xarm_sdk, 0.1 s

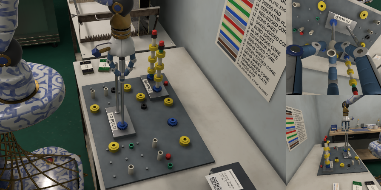R 438 -129 307, 1 -1 -100, 12 99 0, 18, tips 0 -25 145, 12 4 146, -13 5 146. Base. Camera 313 -898 913, 19 72 -67, 97 -22 4
arm.set_servo_cartesian([438.5, -129.2, 307.4, -179.7, 0.3, 173.1])
arm.set_gripper_position(108)
arm.move_thumb(0.0, -24.7, 145.0)
arm.move_index(11.6, 4.4, 146.3)
arm.move_middle(-12.9, 5.3, 146.2)
base.move(0.0, 0.0, 0.0)

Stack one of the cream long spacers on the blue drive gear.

arm.set_servo_cartesian([438.0, -130.4, 295.6, -185.8, 0.2, 173.1])
arm.set_gripper_position(17)
arm.move_thumb(0.0, -25.0, 145.1)
arm.move_index(1.7, 2.3, 142.0)
arm.move_middle(-4.1, 3.6, 142.3)
base.move(0.0, -0.1, 0.0)
